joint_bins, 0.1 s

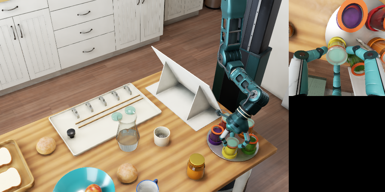R joints -61 3 90 -40 -88 -97, 297 250 90, 0 0 -100, -92 38 0, 54, tips 0 -35 152, 30 17 152, -31 18 152. Torso joints 798. Base. Camera 1231 662 1155, -53 -55 -65, -72 69 0

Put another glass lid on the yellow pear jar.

129 127 137 128 123 122 99 128 128 128 128 128 128 128 128 128 128 128 128 128
